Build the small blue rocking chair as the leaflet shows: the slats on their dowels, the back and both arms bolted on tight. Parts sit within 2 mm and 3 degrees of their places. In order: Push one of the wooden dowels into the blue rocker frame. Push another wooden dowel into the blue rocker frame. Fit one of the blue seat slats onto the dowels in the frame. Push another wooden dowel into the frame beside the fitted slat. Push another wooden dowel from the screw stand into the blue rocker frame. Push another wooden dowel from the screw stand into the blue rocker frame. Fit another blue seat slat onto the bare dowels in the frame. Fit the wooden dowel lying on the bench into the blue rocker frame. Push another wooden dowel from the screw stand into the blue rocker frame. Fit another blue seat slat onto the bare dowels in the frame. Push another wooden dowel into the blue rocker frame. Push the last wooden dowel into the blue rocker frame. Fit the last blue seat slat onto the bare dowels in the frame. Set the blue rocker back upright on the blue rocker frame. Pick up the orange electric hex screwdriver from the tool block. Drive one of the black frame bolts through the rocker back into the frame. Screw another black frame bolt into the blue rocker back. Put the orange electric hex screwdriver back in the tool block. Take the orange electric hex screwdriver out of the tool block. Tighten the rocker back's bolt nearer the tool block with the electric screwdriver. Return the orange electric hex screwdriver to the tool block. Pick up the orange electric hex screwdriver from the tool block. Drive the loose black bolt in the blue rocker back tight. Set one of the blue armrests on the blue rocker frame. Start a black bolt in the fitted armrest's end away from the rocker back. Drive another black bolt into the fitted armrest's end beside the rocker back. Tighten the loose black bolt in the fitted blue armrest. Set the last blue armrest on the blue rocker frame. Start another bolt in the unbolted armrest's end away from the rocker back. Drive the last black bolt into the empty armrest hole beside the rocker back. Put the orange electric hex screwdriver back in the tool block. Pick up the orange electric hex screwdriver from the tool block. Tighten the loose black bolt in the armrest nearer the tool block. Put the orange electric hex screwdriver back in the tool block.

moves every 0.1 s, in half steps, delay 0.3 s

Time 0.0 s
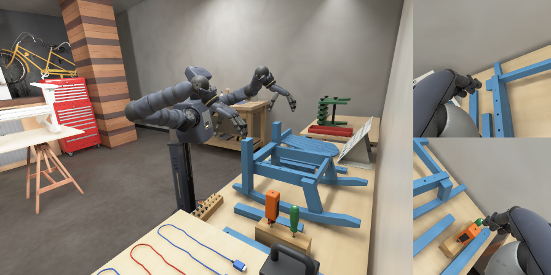C518 R518558440500600500593500464096t515488623i521606624m504606625r487607622l472604602e421533466 L596552517500600500407500536096t515512623i521394624m504394625r487393622l472396602e575532602

hold
R500496500 L500494500
R500484500e500484500 L500482500e500484500
R500468500e500466500 L500468500e501466501
R499452501e500454500 L499454501e500454500
R500444503e503454500 L500446503e499452499
R499446501e503454500 L500446500e497452497
R500454500e500456500 L500454500e499454499
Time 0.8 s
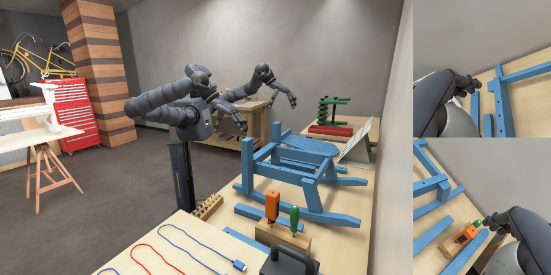C518 R518552440500600500593500464096t515488623i521606624m504606625r487607622l472604602e421527466 L596546516500600500407500536096t515512623i521394624m504394625r487393622l472396602e575526602

R500458500e500458500 L500458500e500458500
R500460500e500458500 L500460500e501460501
R501458501e500456500 L499458501e500458500
R501462501e500458500 L499462501e501460501
R500474500e497464500 L501474501e504468504
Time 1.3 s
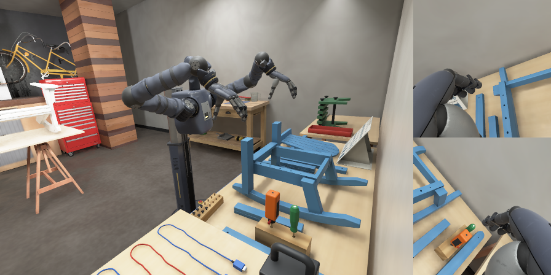C518 R518539440500600500593500464096t515488623i521606624m504606625r487607622l472604602e421515466 L596533516500600500407500536096t515512623i521394624m504394625r487393622l472396602e574514601

hold
R500498500
hold
hold
hold
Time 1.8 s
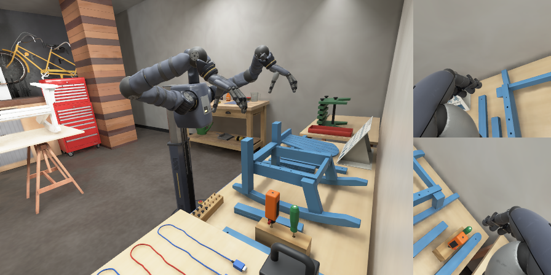C518 R518534440500600500593500464096t515488623i521606624m504606625r487607622l472604602e421508466 L596528517500600500407500536096t515512623i521394624m504394625r487393622l472396602e575508602

R494496508501490501500 L509494525501504499500
R492494517501478504500 L520492554504510499500
R489492525500470506500 L533488581506514500500
R487490530500464506500 L540486596508518500500
R486490528503462506500 L541486603508520500500e524504592
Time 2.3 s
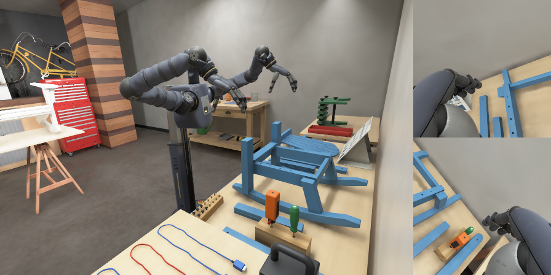C518 R517533441499600501596501471096t515488623i521606624m504606625r487607622l472604602e421510465 L598527521501600502408500539096t515512623i521394624m504394625r487393622l472396602e577508607

R484492527503462506500 L541486603508520500500e519504592
R483494525501464507500 L540486602508518500500e513506589
R484492527501464507500 L540486602508518500500
R486492528501464507500 L540486602510520499500
R486492528504462507500 L541486603510520499500
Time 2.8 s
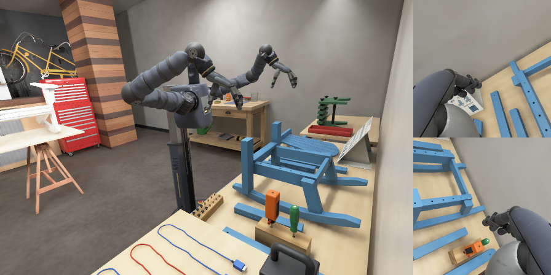C518 R513531448493600500600507504096t515488623i521606624m504606625r487607622l472604602e423514463 L609523548502600508416497554096t515512623i521394624m504394625r487393622l472396602e583510630

R484492527504462507500 L540486602507518499500
R486494525501464507500 L541486600508518500500
R484492527501464507500 L541484600510520499500e489504565
R484492527503462506500 L540486602510520499500e486502562
R486492528503462506500 L538486603507518499500e486504557
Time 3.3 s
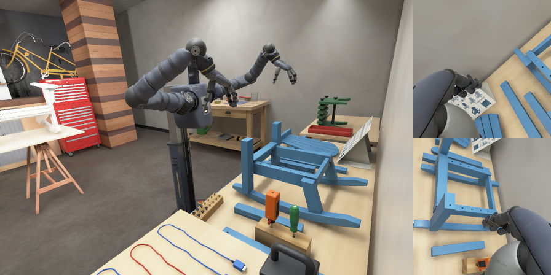C518 R509529456487599499592512537096t515488623i521606624m504606625r487607622l472604602e427518459 L620520575505599515427494568096t515512623i521394624m504394625r487393622l472396602e583513650

R486492528501464507500 L540486602507518499500e486504548
R486492528501464507500 L540484602510520499500
R484492527503464506500 L540486602510520499500
R487494521503470506500 L540486599510518499500
R490496516501478504500 L538488595507516499500
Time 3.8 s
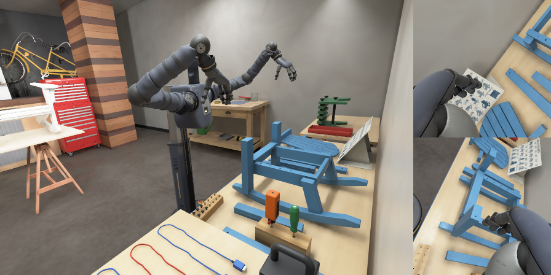C518 R505527463483598495573516566096t515488623i521606624m504606625r487607622l472604602e431514459 L630516603510597522440489579096t515512623i521394624m504394625r487393622l472396602e579514665

R494498508 L530490578507514499500
L521492555504512499500
R500500500501500501500 L511494528504506499500
hold
R499500499500500500500
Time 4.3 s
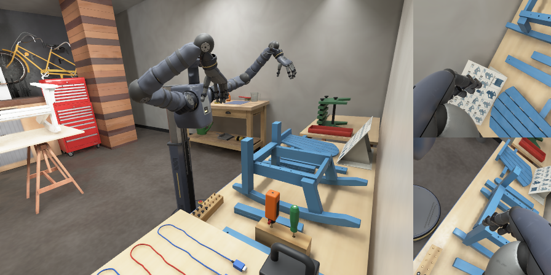C518 R502526467481598493560517578096t515488623i521606624m504606625r487607622l472604602e432512459 L639513625514596525452484586096t515512623i521394624m504394625r487393622l472396602e577514670

hold
hold
hold
Rr500499500
Ri501500500m501500500r500480501l501492504
Ri502500500m502500500r501448487l503463506
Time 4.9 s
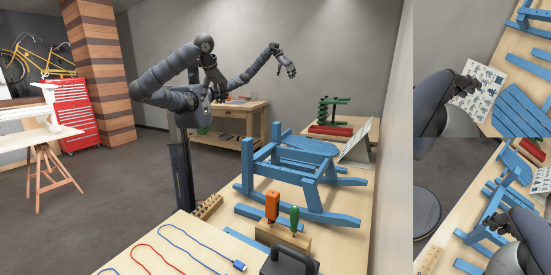C518 R502526466481598493560517578096t515488623i521606624m504606625r487607622l472604602e432511459 L640513626515595527452483586096t515512623i521394624m504394625r487393622l472396602e577514670

Rr502437457l507439486
Ri502500500r502456447l507445457
Rr502484459l505472452
Rr501498486l501496471
Rr500500498l500501491
R501504501t500504501i500493501m500496500r500501497l500500497
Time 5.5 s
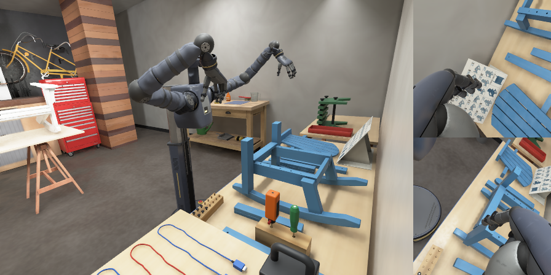C518 R502526466481598493560517578096t515488623i523605624m506606625r489540577l480539579e432511459 L640513626515595527452483586096t515512623i521394624m504394625r487393622l472396602e577514670

R499526504501496499500t500512501i500485501m500488500
R496550507501494499500t500511501i500486501m500488500l500500499e503566480
R497562508501492499500t500513500i500489500m500488500r500500499e500570483
R500562508501492496500t500512500i500489500m500488500e484538499
R499560510501492496500t500513500i500489500m500488500e467496516
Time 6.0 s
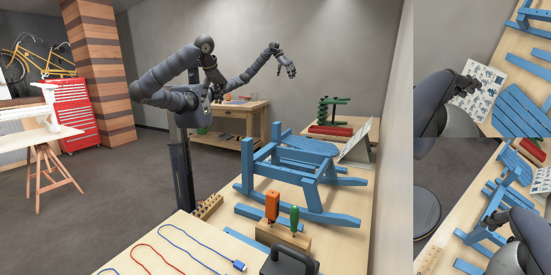C518 R502530467481598493559517579087t515495624i524594626m506599625r490540567l479539559e432518457 L640513626515595526452483586096t515512623i521394624m504394625r487393622l472396602e577514670

R494568514503492497500t500513500i500489500m500488500
R493588516503490497500t500512500i500488500m501488500
R496604516503488494500t500510500i500488500m501488500
R496608516503486494500t500509500i500487500m500488500
R494608514503486494500t500509500i500494500m500488500
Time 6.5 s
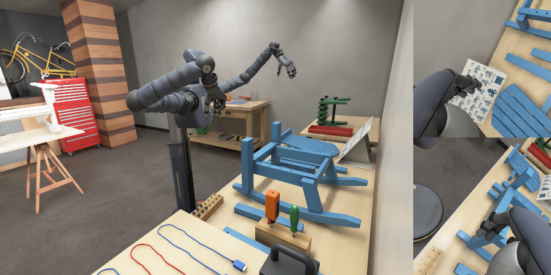C518 R502548470484599494553514584051t515514624i524578626m506581625r490540566l479539560e424520460 L640513626515595526452483586096t515512623i521394624m504394625r487393622l472396602e577514670

R496606516503488494500t500510500i500494500m500495500
R494606517503488494500t500503500m500495500
R494606517504486496500t500504500
R494606517503486494500t500502499i500498499m500497499
R497606517503486494500t501509497i499495498m500495498r500500498l500501498
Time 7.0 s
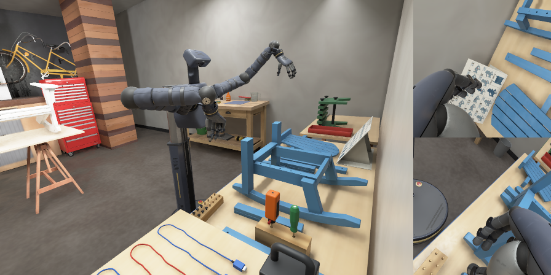C518 R501576474490599495543509590022t515528625i524564626m507565626r490540566l479539560e422518462 L640513626515595527452483586096t515512623i521394624m504394625r487393622l472396602e577514670

R496606516503488494500t500502500i500501500m500499500r500499500l500501500
R496606516503488494500m500501501r500500501l500500501
R494606517503486494500r500500501l500500501
R494606517503486494500i500501500
R496606516503488494500
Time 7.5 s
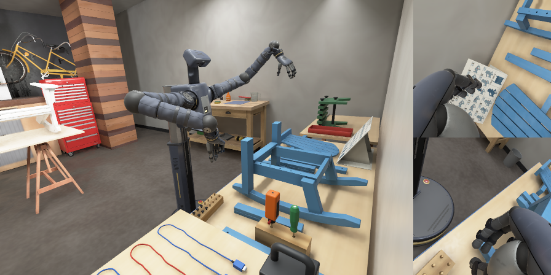C518 R500605478494600497532505594013t516533623i523561625m506561625r490540566l479540559e428524457 L640513626515595526452483586096t515512623i521394624m504394625r487393622l472396602e577514670

R496602516503488494500
R496588513501490496500
R497568508501494499500
R499544504
hold
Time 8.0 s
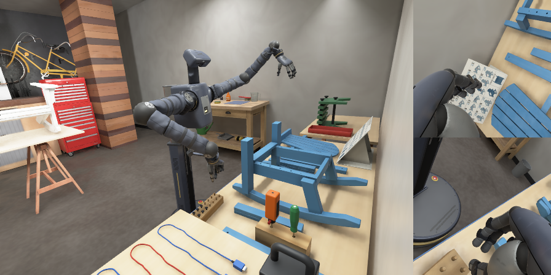C518 R499633483499600500521500598016t515531624i524563625m506562626r490540566l478540559e437538453 L640513626515595526452483586096t515512623i521394624m504394625r487393622l472396602e577514670

R500502500499500499500
hold
hold
R501516501
R501534501
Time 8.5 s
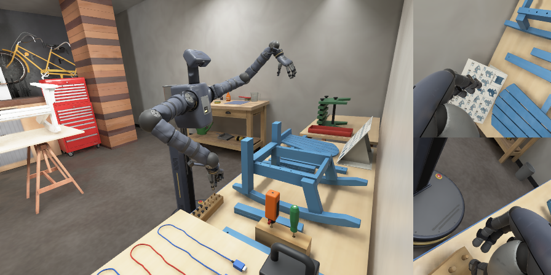C518 R499641484500600500519500598016t515531624i524563625m506562626r490540566l478540559e439541452 L640513626515595526452483586096t515512623i521394624m504394625r487393622l472396602e577514670

R501540501
R501538501
R501532501
R499526501
R500514500
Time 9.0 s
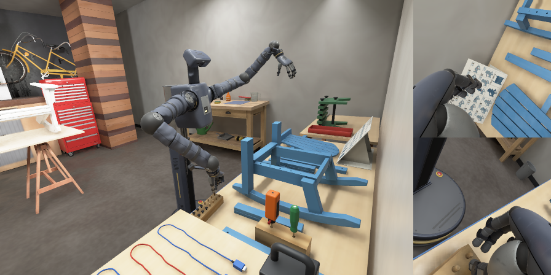C518 R499647484500600500519500598016t515531624i524563625m506562626r490540566l478540559e441546452 L640513626515595527452483586096t515512623i521394624m504394625r487393622l472396602e577514670

hold
hold
hold
Rt500504500i500496500m500495500
Rt500505500i500495500m500494500
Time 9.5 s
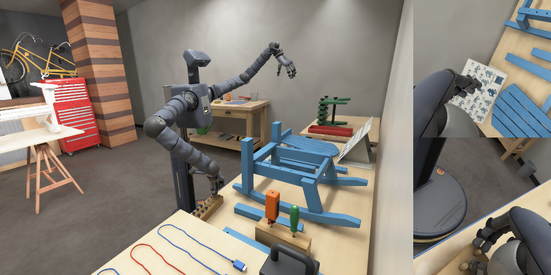C518 R499652484500600500519500598016t515531624i524563625m506562626r490540566l478540559e443548452 L640513626515595527452483586096t515512623i521394624m504394625r487393622l472396602e577514670

Rt500505500
Rt500505500i500495500m500494500
Rt500504500i500495500m500494500
Rt500504500i500495500m500494500
R500498500i500494500
R500486500t500502499i499499499m500499499r500500499
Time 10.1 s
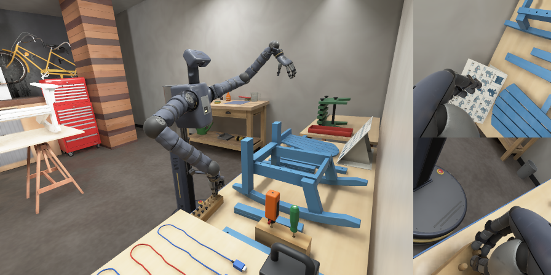C518 R499652484500600500519500598002t515538625i524556626m507554626r490540566l478540559e443548452 L640513626515595527452483586096t515512623i521394624m504394625r487393622l472396602e577514670

R500472500r500500498l501500499
R500462500
R501458501r500500498l500500498
R513452513500502500500
R527446527500504500500
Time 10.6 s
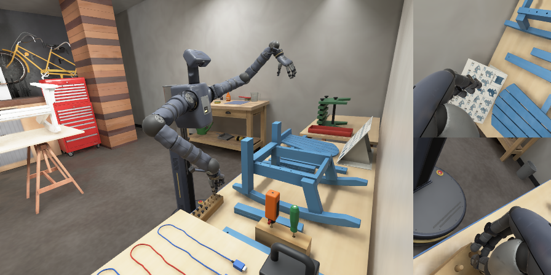C518 R499647484500600500519500598000t515539624i523555625m507552625r490540565l479540559e441545452 L640513626515595527452483586096t515512623i521394624m504394625r487393622l472396602e577514670

R547444544500510500500
R561444558501514501500
R568446565501514501500
R571446565500514500500
R571446565501514499500
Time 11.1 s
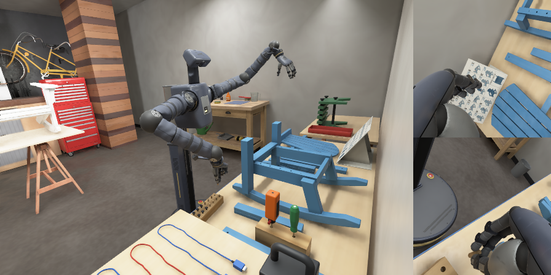C518 R508633493500600500526500597000t515539624i523555625m507552625r490540564l478540557e441543452 L640513626515595527452483586096t515512623i521394624m504394625r487393622l472396602e577514670

R568446565501514499500
R568446565500514500500
R569446566500516500500
R569446566500516500500
R569446564500514500500
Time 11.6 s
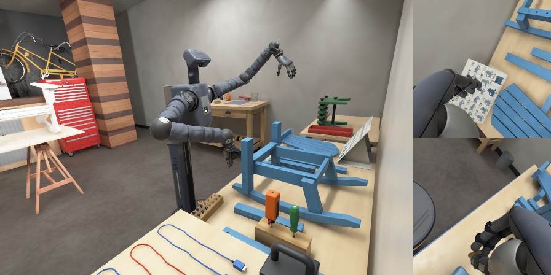C518 R527618510500600500537500593000t515539624i523555625m507552625r490540564l478540557e453552451 L640513626515595527452483586096t515512623i521394624m504394625r487393622l472396602e577514670

R569448564501514499500
R574448562501516499500e599522517
R581452555500516500500
R588458545500516500500
R595468532500516500500
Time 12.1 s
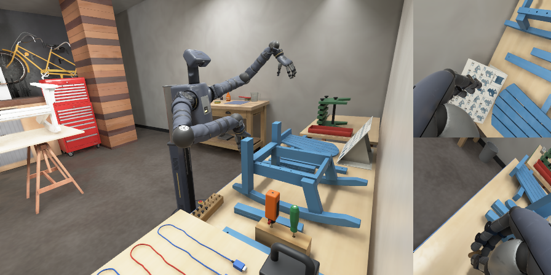C518 R546604527500600500550500587000t515539624i523555625m507552625r490540564l478540557e476562453 L640513626515595527452483586096t515512623i521394624m504394625r487393622l472396602e577514670

R600476518500518500500
R605486503501518499500
R606494490501516499500
R606502479499514499500
R605508472499514499500
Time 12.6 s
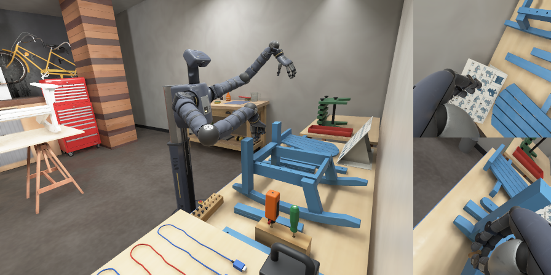C518 R571596534499600500562500578000t515539624i523555625m507552625r490540564l478540557e500564462 L640513626515595527452483586096t515512623i521394624m504394625r487393622l472396602e577514670

R605510469499514499500e550492532
R603512467500514497500e551492537
R603512467500514497500e554490542
R603512467500514497500
R606510467499514499500
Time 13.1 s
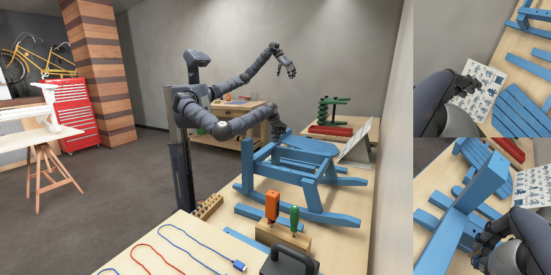C518 R599598527499600500572501570000t515539624i523555625m507552625r490540564l478540557e515562471 L640513626515595527452483586096t515512623i521394624m504394625r487393622l472396602e577514670

R605510469499514499500
R598510470500514497500
R588510472500512497500
R562520477499510499500
R534534486
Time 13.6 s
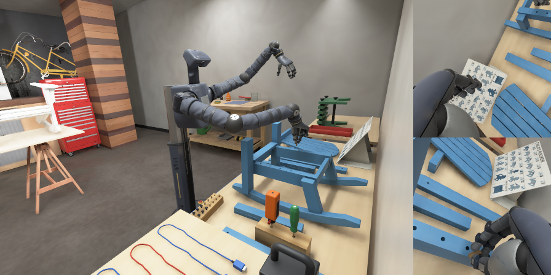C518 R626601520499600501580500560000t515539624i523555625m507552625r490540564l478540557e532558488 L640513626515595527452483586096t515512623i521394624m504394625r487393622l472396602e577514670

R514534491
hold
R500504497
hold
hold
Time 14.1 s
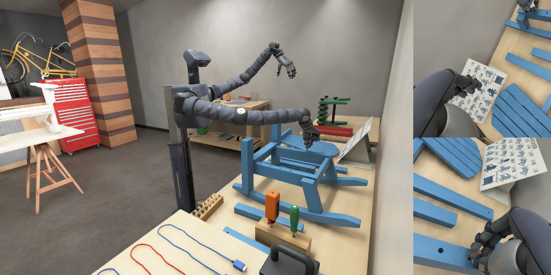C518 R635607517499600500583500556000t515539624i523555625m507552625r490540564l478540557e539555501 L640513626515595527452483586096t515512623i521394624m504394625r487393622l472396602e577514670

R501502496
R503504494
R503504494
R503506497
R501506499
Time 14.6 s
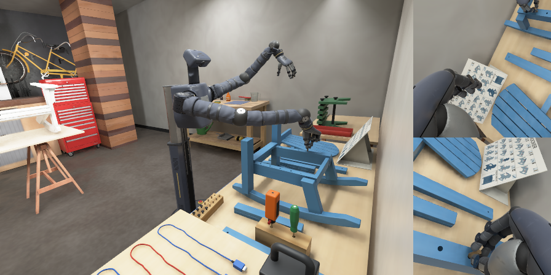C518 R636607516500600500583500556000t515539624i523555625m507552625r490540564l478540557e539555501 L640513626515595526452483586096t515512623i521394624m504394625r487393622l472396602e577514670

R500506500
R499506501
R499506501
hold
hold
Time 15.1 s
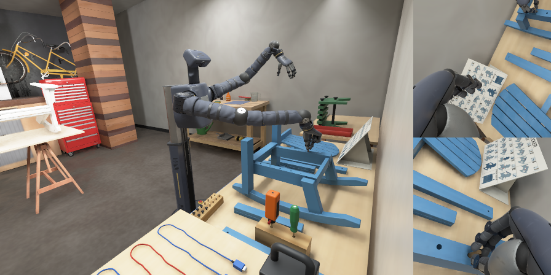C518 R636609516500600500583500556000t515539624i523555625m507552625r490540564l478540557e539555502 L640513626515595526452483586096t515512623i521394624m504394625r487393622l472396602e577514670

hold
hold
Rt499501500i500499500
R499502499
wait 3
Ri500499500
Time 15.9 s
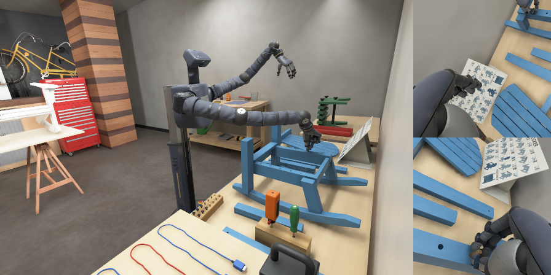C518 R636609516500600500583500556000t514539624i524556626m506552625r490540564l478540557e539556502 L640513626515595526452483586096t515512623i521394624m504394625r487393622l472396602e577514670

Rt500499500i500501500
Rt500498500i500502500m500502500
Rt500497500i500503500m500504500
Rt500495500i500504500m500505500
Rt500494500i500506500m500509500r500500501l500500501
Ri500504500
Rt501497500r500500502
Rl501500501
hold
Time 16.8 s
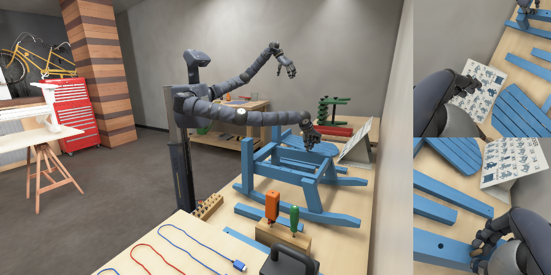C518 R636609516500600500583500556015t514532624i524563626m506560625r490540564l478540558e539556502 L640513626515595526452483586096t515512623i521394624m504394625r487393622l472396602e577514670

R500488500
R500472500500502500500
R504468501500510500500
R510480504500518500500
R514490506500526500500
R516496507500530500500
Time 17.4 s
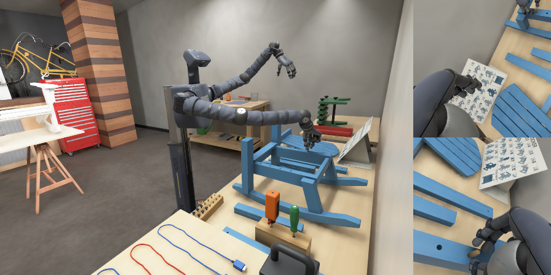C518 R636606516500600500583500555017t515531624i524563626m507562625r490540566l479540559e539555500 L640513626515595526452483586096t515512623i521394624m504394625r487393622l472396602e577514670

R514500506500526497500
R510502504500518500500
R504506501500510500500
R501510501
R500520500
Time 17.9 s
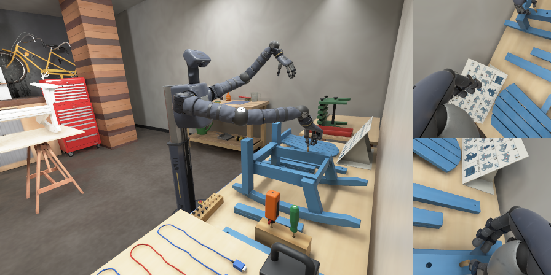C518 R640604517500600500594500535017t515531624i524563626m507562625r490540566l479540559e539555501 L640513626515595526452483586096t515512623i521394624m504394625r487393622l472396602e577514670

R500522500
R500528500
R499534499
R499542499
R500548497
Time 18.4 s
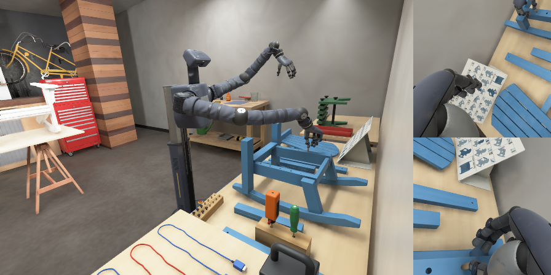C518 R640607517500600500595500533017t515531624i524563626m507562625r490540566l479540559e539556502 L640513626515595526452484586096t515512623i521394624m504394625r487393622l472396602e577514670

R501554499
R500562497t502500501
R501562496
hold
R501544496t504500502
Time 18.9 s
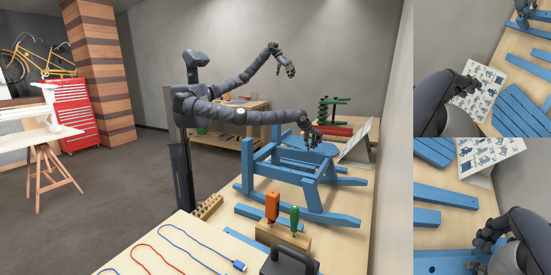C518 R640609518501600500595499533017t513531623i524563626m507562625r490540566l479540559e540557504 L638512626515595526452484586096t515512623i521394624m504394625r487393622l472396602e577514670

R501528496e494506483
R503504494t505499502e494498480
R501482496e496492479
R500464500
R499454501t500499500
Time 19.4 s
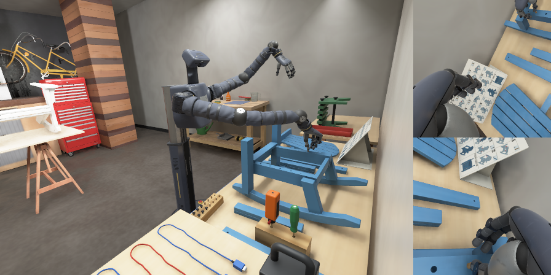C518 R640610517500600499595500533016t514532624i524563626m507562625r490540566l479540559e539556503 L639513626515595526452484586096t515512623i521394624m504394625r487393622l472396602e577514670

R497468500t498500499
hold
R501500499
Rt499500500
hold
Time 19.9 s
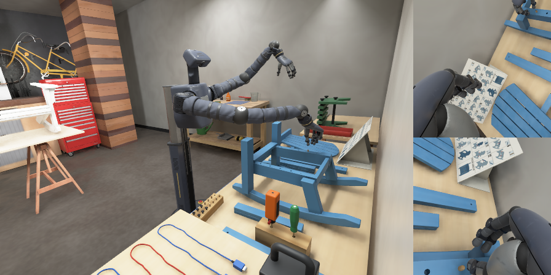C518 R640602517500600500595500533017t516531625i524563626m507562625r490540566l479540559e539553500 L640513626515595526452484586096t515512623i521394624m504394625r487393622l472396602e577514670

R497496500 L497496500
R497486500e500488500 L497486500e497484503
R500474500e501472501 L500474500e497470506
R500462500e501460501 L500462500e499460504
R500452500e500454500 L499454501e500454500
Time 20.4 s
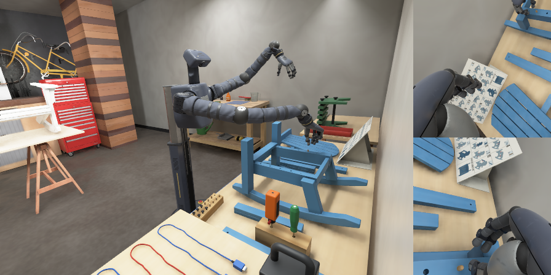C518 R640602517500600500595500533017t515531625i524563626m507562625r490540566l479540559e539552500 L640512626515595527452483586096t515512623i521394624m504394625r487393622l472396602e577512670

R500442500e500450497 L497444500e500448494
R499448499e500454497 L499448499e500452494
R499456499e500458500 L499454499e500458497
R500462500e500460500 L500458500e500460500
R500462503e501462501 L500462500e500462500
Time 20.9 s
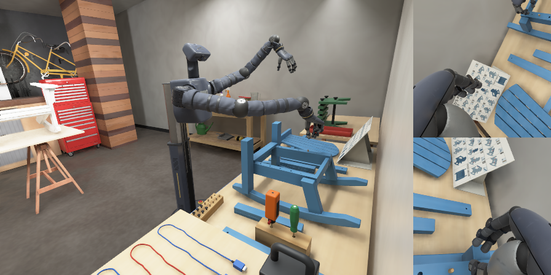C518 R640590517500600500595500533017t515531625i524563626m507562625r490540566l479540559e539540500 L640500626515595526452483586096t515512623i521394624m504394625r487393622l472396602e576500669

R499464501e500464500 L500464500e500464503
R500458500e500460500 L500460500e500460500
R499462499e500462500 L500462500e499462501
R499460499e500460500 L499460499e500462500
R500460500e500458500 L499458499e500460500
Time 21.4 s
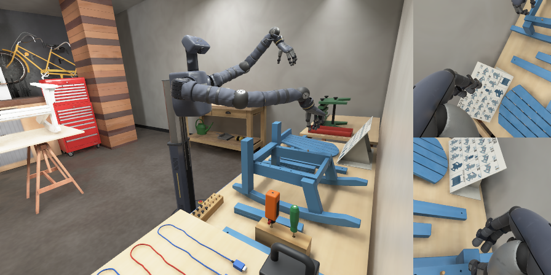C518 R640579517500600500595500533017t515531625i524563626m507562625r490540566l479540559e539530500 L640490626515595526452483586096t515512623i521394624m504394625r487393622l472396602e576489669

R500460500e501460501 L500460500e500460500
R500462500e500460500 L500460500e500460503
R500460500e500460500 L500460500e500460503
R500464500e500462503 L500466500e499464504
R497478500e500470503 L499478501e499474507
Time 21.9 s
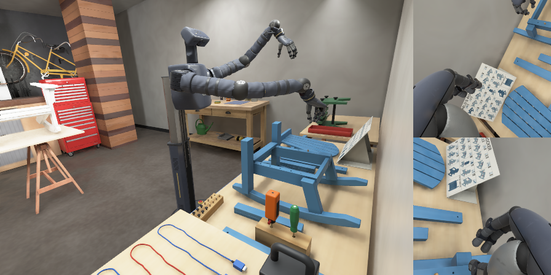C518 R640569517500600500595500533017t515531625i524563626m507562625r490540566l479540559e539519500 L640479626515595527452483586096t515512623i521394624m504394625r487393622l472396602e576479669

L499490501
R500498500 L500498500
hold
hold
hold
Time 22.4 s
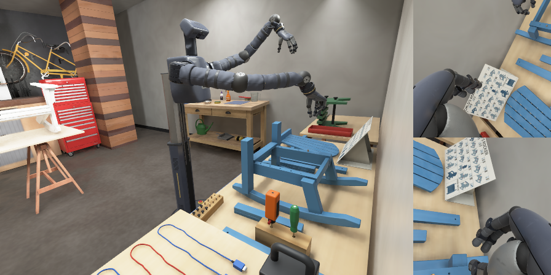C518 R640563517500600500595500533017t515531625i524563626m507562625r490540566l479540559e539513500 L640473626515595526452483586096t515512623i521394624m504394625r487393622l472396602e576473671

R475506506500508500500
R446514514500516500500
R419526519500522500500
R405528521500526500500
R397532527501528501500
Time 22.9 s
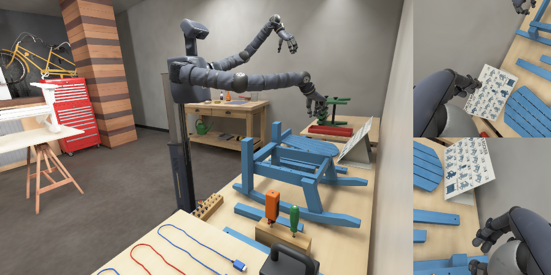C518 R637563518500600500596500529017t515531625i524563626m507562625r490540566l479540559e534516492 L640473626514595526452483586096t515512623i521394624m504394625r487393622l472396602e576473670

R397530530501530501500
R395532531501530501500
R397532530501530501500e455528469
R395534528501530501500
R395532528499530501500
